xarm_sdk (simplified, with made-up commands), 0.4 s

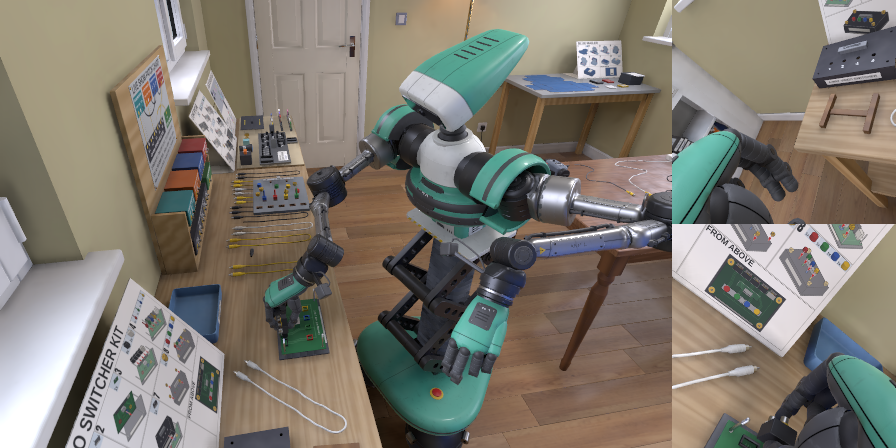R 610 75 80, 0 0 -100, 93 -36 0, 8, tips 15 31 124, 15 62 126, 7 45 63, -10 42 56, -22 42 51. L 421 431 202, 1 0 -100, -92 -39 -1, 22, tips 15 -28 124, 24 -65 125, 7 -65 125, -10 -40 66, -21 -39 59. Base. Camera 855 729 805, -43 -72 -54, -86 51 1
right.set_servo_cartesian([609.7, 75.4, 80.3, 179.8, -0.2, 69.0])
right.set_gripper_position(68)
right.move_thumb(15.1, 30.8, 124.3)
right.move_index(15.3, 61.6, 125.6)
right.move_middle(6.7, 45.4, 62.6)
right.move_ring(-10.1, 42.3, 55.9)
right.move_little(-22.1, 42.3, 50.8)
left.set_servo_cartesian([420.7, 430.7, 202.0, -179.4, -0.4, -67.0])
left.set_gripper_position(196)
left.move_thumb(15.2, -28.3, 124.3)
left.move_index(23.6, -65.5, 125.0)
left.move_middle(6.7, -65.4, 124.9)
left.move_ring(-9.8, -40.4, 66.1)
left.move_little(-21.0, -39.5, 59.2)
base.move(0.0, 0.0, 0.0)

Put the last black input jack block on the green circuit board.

right.set_servo_cartesian([610.5, 75.0, 70.1, 179.7, -0.2, 69.0])
right.set_gripper_position(0)
right.move_thumb(16.3, 45.2, 120.3)
right.move_index(17.5, 47.4, 121.2)
right.move_middle(6.7, 45.0, 62.8)
right.move_ring(-10.6, 41.8, 56.6)
right.move_little(-21.7, 42.3, 50.7)
left.set_servo_cartesian([420.6, 429.8, 202.5, -179.4, -0.4, -67.0])
left.set_gripper_position(194)
left.move_thumb(15.3, -28.1, 124.3)
left.move_index(23.6, -64.8, 125.0)
left.move_little(-20.7, -39.4, 59.2)
